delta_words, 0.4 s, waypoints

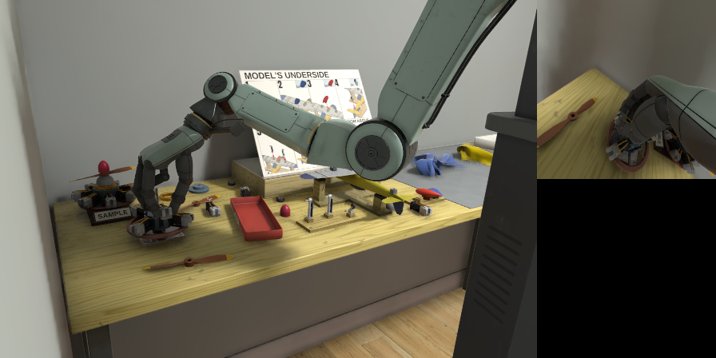R -204 310 753, -8 100 -6, -86 -10 -50, 15, tips 19 39 148, 31 73 150, 7 71 150, -14 51 67. Camera 1196, 1 31 95, 100 -2 0

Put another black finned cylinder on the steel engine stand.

R left 1 down 3 near 1 tipnear 1 cw 1 close 14t503535486i497482493m499482491r500500500
